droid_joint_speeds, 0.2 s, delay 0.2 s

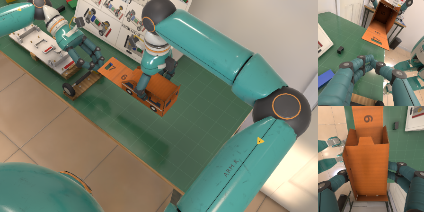R joints 127 53 -80 97 110 -91 87, 482 -60 193, -1 1 -100, 97 -24 -1, 60, tips 0 -41 141, 12 36 137, -12 37 139. L joints 78 67 -50 81 -38 75 -153, 524 141 126, -21 -87 -45, -95 7 30, 0, tips 0 6 144, 12 -2 146, -12 -2 146. Torso joints 400. Base. Camera 13 -244 869, 52 18 -84, 40 -92 5

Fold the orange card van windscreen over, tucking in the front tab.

[0.00, 0.00, 0.00, 0.00, 0.00, 0.00, 0.00, 0.64, 0.000, 0.000, 0.000, 0.000, 0.000, 0.000, 0.000, 0.000, 0.000, 0.09, -0.08, -0.02, 0.24, -0.10, -0.22, 0.28, 1.00, 0.000, 0.000, 0.000, 0.000, 0.000, 0.000, 0.000, 0.000, 0.000, 0.000, 0.000, 0.000, 0.00]
